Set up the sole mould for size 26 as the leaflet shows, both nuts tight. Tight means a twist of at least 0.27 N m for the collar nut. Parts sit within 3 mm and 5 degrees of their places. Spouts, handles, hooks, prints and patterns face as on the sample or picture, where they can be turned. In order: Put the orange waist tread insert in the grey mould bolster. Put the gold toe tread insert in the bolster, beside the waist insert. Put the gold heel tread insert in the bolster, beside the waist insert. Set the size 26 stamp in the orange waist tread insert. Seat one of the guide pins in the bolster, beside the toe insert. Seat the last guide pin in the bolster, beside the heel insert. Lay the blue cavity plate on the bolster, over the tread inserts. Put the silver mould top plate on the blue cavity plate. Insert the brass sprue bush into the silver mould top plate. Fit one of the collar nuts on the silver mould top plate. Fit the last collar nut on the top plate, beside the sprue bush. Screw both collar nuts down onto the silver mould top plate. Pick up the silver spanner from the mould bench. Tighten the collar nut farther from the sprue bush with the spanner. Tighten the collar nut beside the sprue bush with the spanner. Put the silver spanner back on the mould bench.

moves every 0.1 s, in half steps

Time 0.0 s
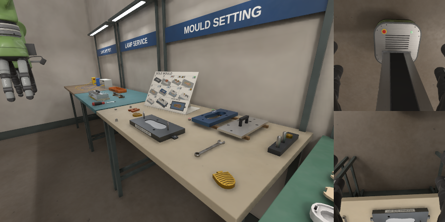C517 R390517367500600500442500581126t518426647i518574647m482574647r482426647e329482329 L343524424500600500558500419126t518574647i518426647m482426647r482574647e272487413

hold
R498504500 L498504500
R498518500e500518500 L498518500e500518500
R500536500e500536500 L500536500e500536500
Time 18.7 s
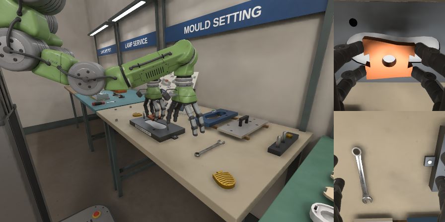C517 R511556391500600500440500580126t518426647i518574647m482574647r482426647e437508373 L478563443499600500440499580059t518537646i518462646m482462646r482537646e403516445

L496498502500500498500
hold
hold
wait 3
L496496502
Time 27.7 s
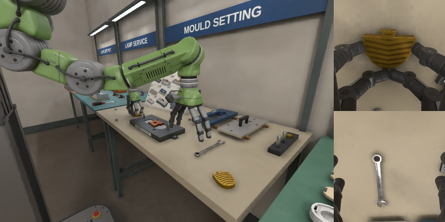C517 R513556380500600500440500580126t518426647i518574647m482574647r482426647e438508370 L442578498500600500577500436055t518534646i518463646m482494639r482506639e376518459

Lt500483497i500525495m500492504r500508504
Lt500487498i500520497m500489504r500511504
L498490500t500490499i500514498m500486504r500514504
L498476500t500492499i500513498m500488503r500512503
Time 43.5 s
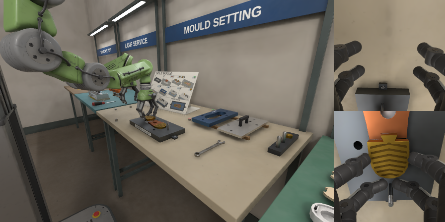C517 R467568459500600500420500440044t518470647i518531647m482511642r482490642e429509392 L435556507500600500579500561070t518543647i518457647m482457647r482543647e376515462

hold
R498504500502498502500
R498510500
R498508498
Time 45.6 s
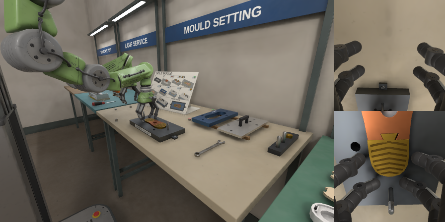C517 R467572460499600501421500439062t518460647i518538646m482525645r482475644e429510392 L435556507500600500579500561070t518543647i518457647m482457647r482543647e376515462

Rt500498500i500511500r500488502
Rt500504500m500506501r500494501
Rt500505500m500503500
Rt500504500i500502500m500503500r500498500
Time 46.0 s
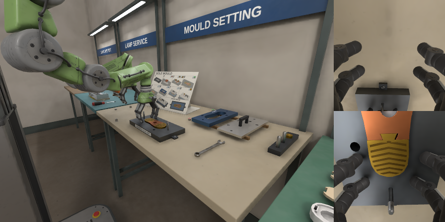C517 R467572460499600501421499439072t518460647i518547646m482536647r482463646e429510392 L435556507500600500579500561070t518543647i518457647m482457647r482543647e376515462

Ri500501500m500503500
Ri500499500r500498500
R500488498t500505500i500495500m500494500r500506500
R500466498t500510500i500489500m500488500r500512500
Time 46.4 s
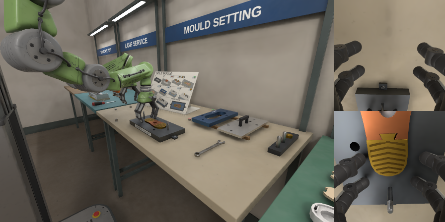C517 R467570459499600501421499439064t518464647i518545646m482536647r482465646e429510392 L435556507500600500579500561070t518543647i518457647m482457647r482543647e376515462

R502440498t500512500i500488500m500488500r500512500
R502418496t500511500i500488500m500489500r500510500
R513420471500504500500t500505500i500488500m500495500r500505500
R536440430500510500500t500503500i500488500m500496500r500503500
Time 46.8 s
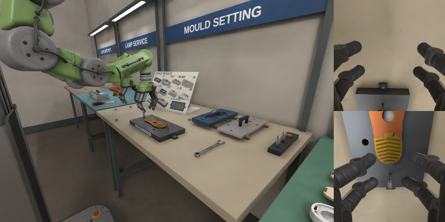C517 R469556456499600501420500441038t518476647i518530647m482524647r482476646e429505391 L435556507500600500579500561070t518543647i518457647m482457647r482543647e376515462

R561468402498514500500t500506498i500493499m500492498r500508498
R578490394498516500500t500516494i500482494m500478492r500522492
R589504395498518500500t500500501i500497500m500501500r500499500
R591508397498518500500r500493503
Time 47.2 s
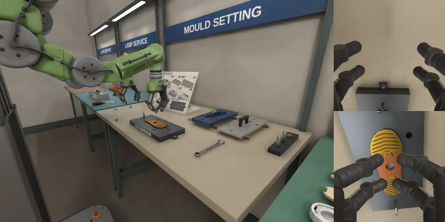C517 R485554435499600502413500450019t518483645i518519645m482514644r482485644e430504383 L435556507500600500579500561070t518543647i518457647m482457647r482543647e376515462

R586508393498518498500t500492503
R578508388498516498500
R569508381498516498500
R565508379498516498500r500499500
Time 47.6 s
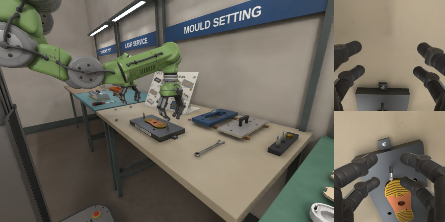C517 R501555412499600501408500461028t518478647i518522646m482522646r482478647e433504377 L435556507500600500579500561070t518543647i518457647m482457647r482543647e376515462

R559508378498516498500
R553508379498516498500
R539508386498514498500
R525510399498514498500
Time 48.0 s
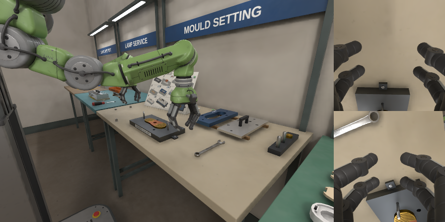C517 R511557388499600501404500471028t518478647i518522646m482522646r482478647e436504372 L435556507500600500579500561070t518543647i518457647m482457647r482543647e376515462

R515514420498510498500
R511518445498508498500
R507514469
R503506486
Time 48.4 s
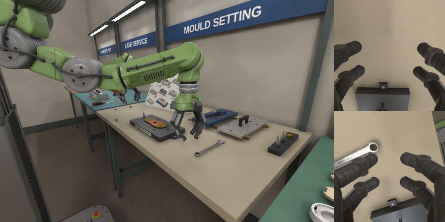C517 R513560378500600501403500476028t518478647i518522646m482522646r482478647e437506370 L435556507500600500579500561070t518543647i518457647m482457647r482543647e376515462

hold
hold
R498498500
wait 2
R498498502
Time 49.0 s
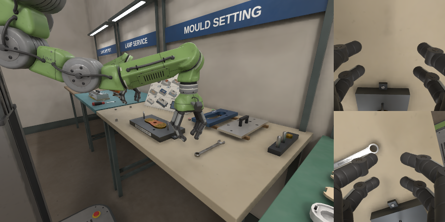C517 R513560378500600500403500476028t518478647i518522646m482522646r482478647e436506370 L435556507500600500579500561070t518543647i518457647m482457647r482543647e376515462

hold
hold
hold
B502499503
B508496512
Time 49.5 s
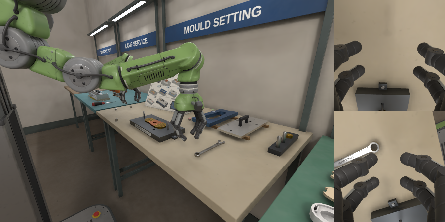C517 R513560379500600500403500475028t518478647i518522646m482522646r482478647e437506370 L435556507500600500579500562070t518543647i518457647m482457647r482543647e376515462

B516491526
B524487540
B531483551
B538480561
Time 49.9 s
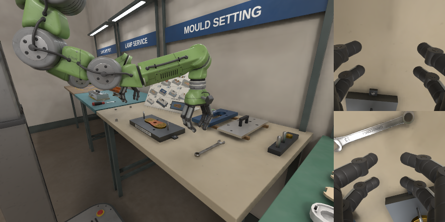C517 R526560398500600500407501464028t518478647i518522646m482522646r482478647e449506379 L432556516501600500570500571070t518543647i518457647m482457647r482543647e379515464

B544477569
B547476576
B548475578
B549475579
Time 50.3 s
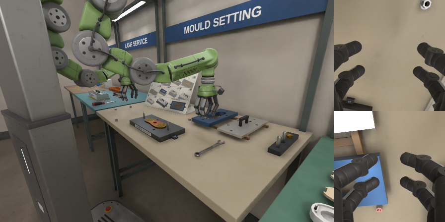C517 R544560437500600500417500444028t518478647i518522646m482522646r482478647e472506400 L427556532500600500553500585070t518543647i518457647m482457647r482543647e385515469

B548476576
B544477571
B539479564
B534482555
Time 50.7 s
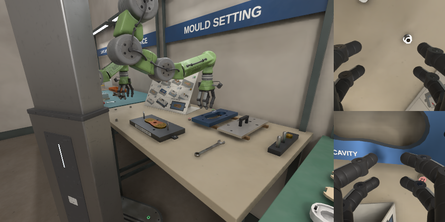C517 R552561476500600500430500429028t518478647i518522646m482522646r482478647e489506426 L418557545500600500535500593070t518543647i518457647m482457647r482543647e390515475

B527486543
B518490531
B509494517
R495496494
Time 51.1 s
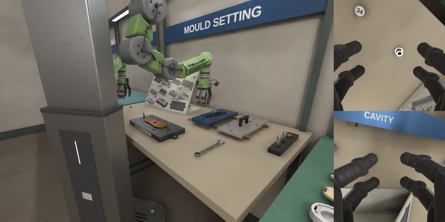C517 R552560491500600500436500424028t518478647i518522646m482522646r482478647e494506438 L414557550500600500528500596070t518543647i518457647m482457647r482543647e391515478

hold
hold
hold
hold
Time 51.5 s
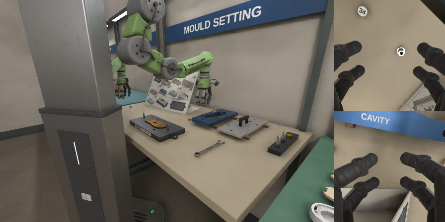C517 R552560489500600501435500424028t518478647i518522646m482522646r482478647e495506438 L413556549501600500528500596070t518543647i518457647m482457647r482543647e391515478

R520494502
R540484500
R559472507
R566464520
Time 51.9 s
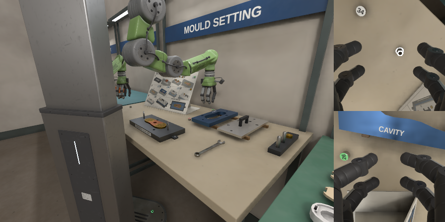C517 R561557491500600500435500424028t518478647i518522646m482522646r482478647e500504442 L413556549500600500528500596070t518543647i518457647m482457647r482543647e391515478

R561454551
R545450576
R526454584
R511466575
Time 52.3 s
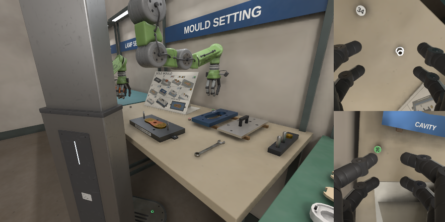C517 R570548506499600500435499424028t518478647i518522646m482522646r482478647e512496454 L414556549500600500528500596070t518543647i518457647m482457647r482543647e392515478

R501484556500498498500
R497498534
R497504514
hold
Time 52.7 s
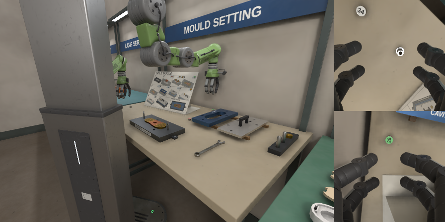C517 R570547513500600499436499423028t518478647i518522646m482522646r482478647e515493460 L413556549500600500528500596070t518543647i518457647m482457647r482543647e391515478

hold
hold
hold
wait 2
R498498496
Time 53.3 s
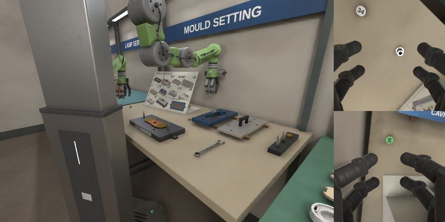C517 R570548513500600500436500423028t518478647i518522646m482522646r482478647e515494459 L413556549500600500528500596070t518543647i518457647m482457647r482543647e391515478

hold
hold
hold
R498512498500496500500
R496530498500492500500
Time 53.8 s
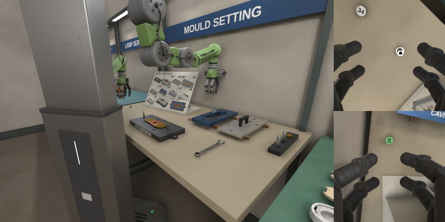C517 R570548513500600500437500423028t518478647i518522646m482522646r482478647e515494459 L413556549500600500528500596070t518543647i518457647m482457647r482543647e391515478

R494550497500488500500
R494562497502486500500
R494574497502486500500
R494578497500488500500
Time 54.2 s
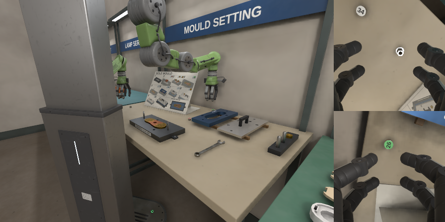C517 R569561512500600500444500417028t518478647i518522646m482522646r482477647e514500458 L413556549500600500528500596070t518543647i518457647m482457647r482543647e391515478

R496572498500492500500
R498562498
R498546498
R498532498
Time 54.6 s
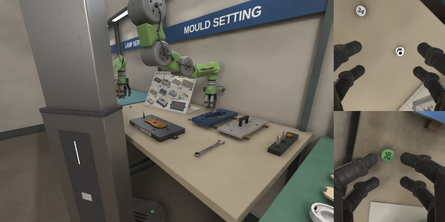C517 R569575512499600499447499415028t518478647i518522646m482522646r482478647e514504459 L414556549500600500528500596070t518543647i518457647m482457647r482543647e391515478

R498514498
R498504498
hold
hold
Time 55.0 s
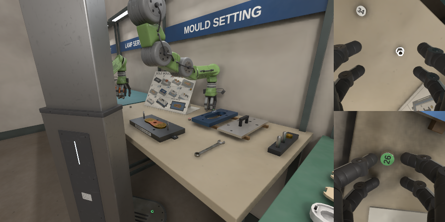C517 R569577512500600500447500415028t518478647i518522646m482522646r482478647e514505459 L413556549500600500528500596070t518543647i518457647m482457647r482543647e391515478

hold
R500496500502500498500t500503500i500498501m500498501r500503500
Rt500505500i500496501m500496501r500506500
Rt500505500i500495500m500495500
Rt500505500i500494500m500494500r500506500
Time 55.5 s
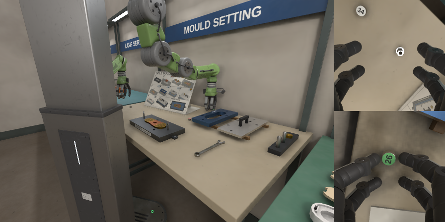C517 R569577512501600501447501415020t518482647i518519647m482519647r482482647e514505458 L414556549500600500528500596070t518543647i518457647m482457647r482543647e391515478

Rt500505500i500494500m500494500r500506500
Rt500505500i500494500m500494500r500506500
Rt500500499i500499500m500494500r500506500
Rt500500499m500494499r500506499
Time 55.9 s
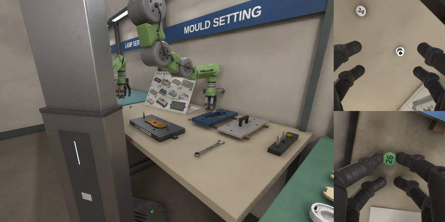C517 R569577512501600501447501415015t518485647i518516648m482513647r482489647e514505458 L413556549500600500528500596070t518543647i518457647m482457647r482543647e391515478

Ri500499499m500494500r500506500
Ri500499499m500494500r500505500
Rm500495500r500504500
Rt500504499i500493498m500496498r500504498
